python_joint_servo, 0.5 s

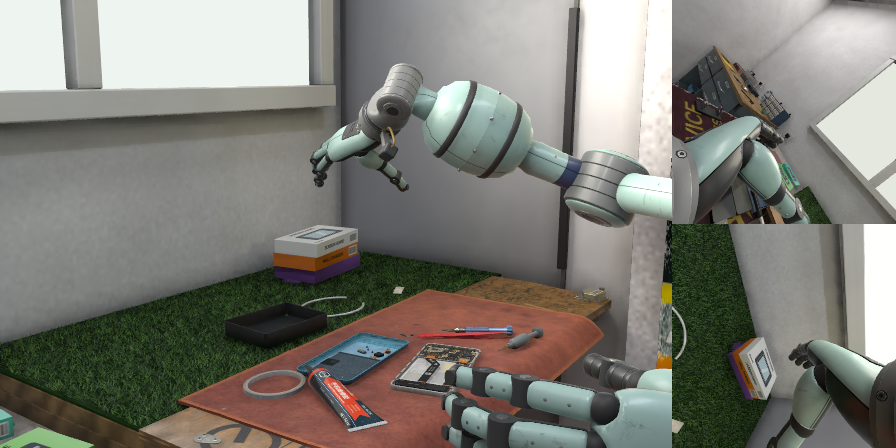R joints 71 79 -43 76 31 -87 -1, 451 -787 172, -33 -59 -74, 86 -52 2, 96, tips 15 -25 116, 21 119 116, 4 119 117, -13 120 113. L joints 37 37 -48 145 -6 -61 138, 464 14 158, 41 -91 -2, -91 -41 -9, 96, tips 15 12 123, 21 -106 124, 4 -106 125, -13 -107 122. Torso joints 158. Camera 643 459 344, -12 -98 -18, -99 12 -1
right.servo_j([1.242, 1.382, -0.747, 1.330, 0.539, -1.514, -0.013])
right.gripper.move(0.096)
right.move_thumb(0.015, -0.025, 0.116)
right.move_index(0.021, 0.119, 0.116)
right.move_middle(0.004, 0.119, 0.117)
right.move_ring(-0.013, 0.120, 0.113)
left.servo_j([0.640, 0.645, -0.840, 2.532, -0.107, -1.056, 2.409])
left.gripper.move(0.096)
left.move_thumb(0.015, 0.012, 0.123)
left.move_index(0.021, -0.106, 0.124)
left.move_middle(0.004, -0.106, 0.125)
left.move_ring(-0.013, -0.107, 0.122)
torso.move(0.158)

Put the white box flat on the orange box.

finish()
